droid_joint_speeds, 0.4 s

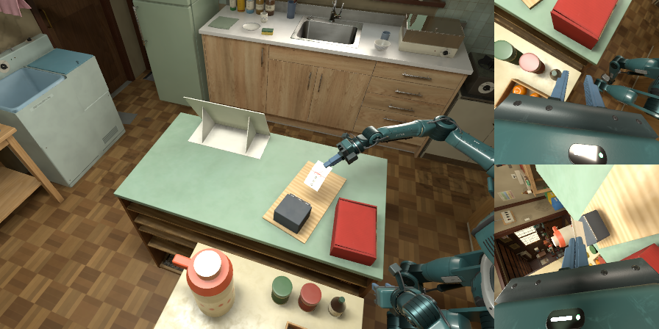R joints 92 36 -92 75 -77 32 -102, 684 -99 1068, 60 61 -52, -37 -37 -85, 0. L joints 82 88 -75 119 -67 68 -36, 395 292 1026, 23 -51 -83, -91 -42 0, 30. Torso joints 388. Base. Camera 627 760 1945, 30 -60 -74, -90 -44 -1

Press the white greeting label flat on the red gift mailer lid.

[-0.01, 0.00, 0.01, -0.01, 0.01, 0.00, -0.02, 1.00, 0.00, -0.01, 0.00, 0.00, -0.01, 0.00, 0.01, 0.72, 0.000, -0.058, 0.089, -0.422]
